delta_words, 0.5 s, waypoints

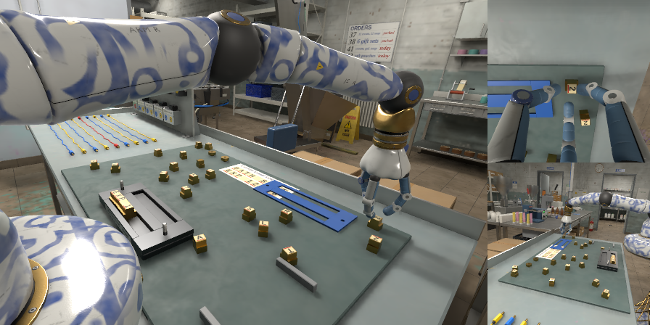R 305 285 505, 8 99 6, 22 4 -98, 29, tips 0 -23 147, 20 11 146, -19 11 147. Base. Camera 346, 2 35 94, 100 -4 0

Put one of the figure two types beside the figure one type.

R right 4 down 23 near 4 cw 1 close 9t500505500i496498500m504498500 B500500500
